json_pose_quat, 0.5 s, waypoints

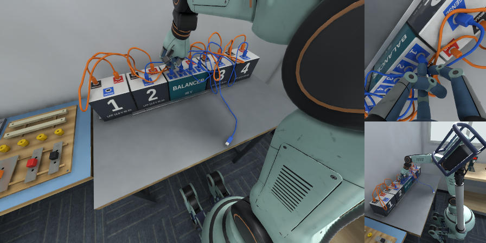R 560 18 170, 41 10 -91, 88 23 42, 19, tips 0 28 102, 4 14 143, 3 -9 140. Base. Camera 87 180 448, 54 -24 -81, -41 -91 0
{"arm": {"position": [0.560, 0.018, 0.170], "rotation": [0.134, 0.597, 0.772, 0.171], "gripper": 0.019, "thumb": [0.000, 0.028, 0.102], "index": [0.004, 0.014, 0.143], "middle": [0.003, -0.009, 0.140]}, "base": [0.000, 0.000, 0.000]}

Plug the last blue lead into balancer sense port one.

{"arm": {"gripper": 0.022, "index": [0.018, 0.010, 0.146], "middle": [-0.008, 0.004, 0.143]}}
